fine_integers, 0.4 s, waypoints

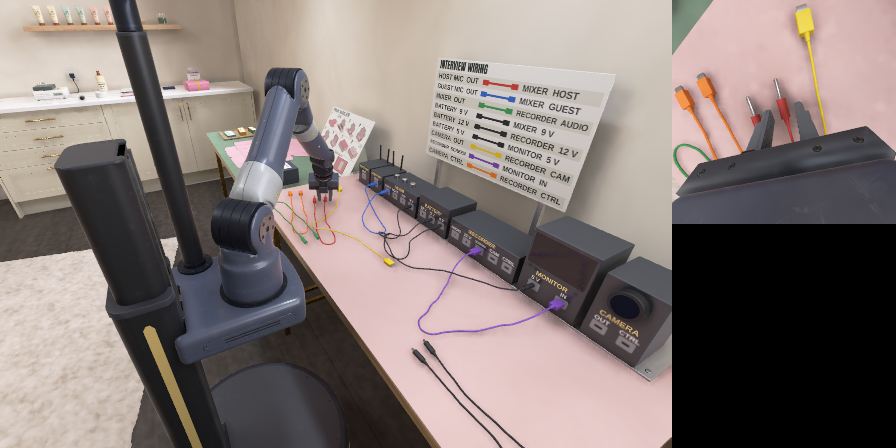R 457 437 840, 20 38 -91, 88 -47 -1, 32. Base. Camera -42 -670 1429, 38 77 -51, 89 -45 -1
45687,43705,84019,-24572,-14685,-5432,3182,0,0,0

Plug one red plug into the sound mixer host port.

45667,43701,83518,-24569,-14681,-5450,3182,-1,-2,0
